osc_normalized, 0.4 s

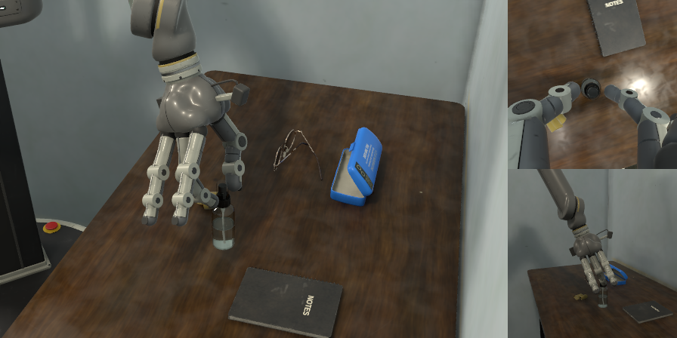R 584 305 842, 38 13 -92, 44 -90 6, 34, tips 0 -29 176, 30 124 157, 0 27 178, -30 125 157. Camera 1334 -64 1444, -72 41 -56, 49 87 1

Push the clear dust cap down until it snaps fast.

[-0.004, -0.004, -0.010, 0.000, 0.000, 0.000, 0.56, 0.000, 0.000, 0.000, 0.000, 0.000, 0.000, 0.000, 0.000, 0.000, 0.000, 0.000, 0.000]
